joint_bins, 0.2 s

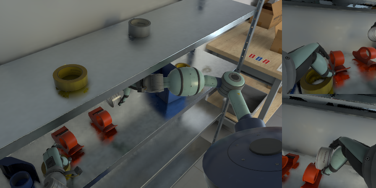R joints 106 47 -95 103 -128 46 -95, 675 -130 175, 37 43 -82, 92 -8 37, 77, tips 15 1 125, 24 93 126, 6 95 126, -10 42 56. L joints 72 60 -77 111 28 -27 89, 641 170 65, 40 -59 -70, -88 -4 -48, 30, tips 15 -16 125, 15 -78 125, 6 -43 72, -10 -41 63. Torso joints 379. Camera 3 425 887, 53 -57 -63, -72 -70 3

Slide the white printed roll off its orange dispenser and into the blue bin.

132 146 126 130 138 126 111 166 128 128 128 128 128 128 128 128 128 128 128 128 145 147 119 150 140 125 129 109 128 134 128 128 123 128 128 128 128 128 128 130 126
